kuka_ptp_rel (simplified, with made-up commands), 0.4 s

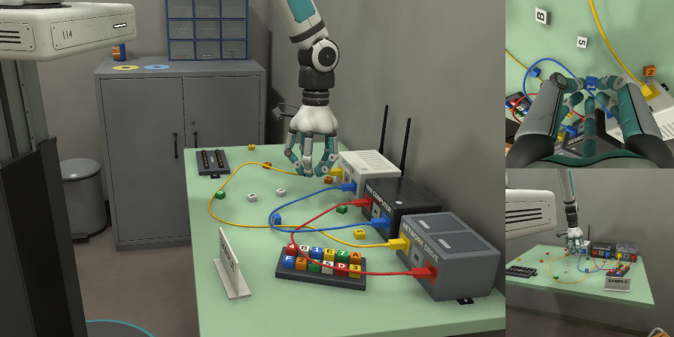R joints -23 61 90 -13 31 22, 581 190 78, 2 -12 -99, 98 20 -1, 24, tips 0 -22 146, 24 -3 146, 11 15 144, -12 16 144, -18 -6 144. Torso joints 861. Base. Camera 658 -753 472, -20 90 -39, 97 23 1

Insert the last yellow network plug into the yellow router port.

PTP_REL {A1 0.31, A2 -0.22, A3 -0.10, A4 7.55, A5 0.52, A6 -34.69}
GRIP(21.8)
SET_index({index_x 1.4, index_y -0.9, index_z 0.8})
SET_middle({middle_x 0.4, middle_y 0.8, middle_z -0.5})
SET_little({little_x -1.1, little_y 0.0, little_z 0.2})
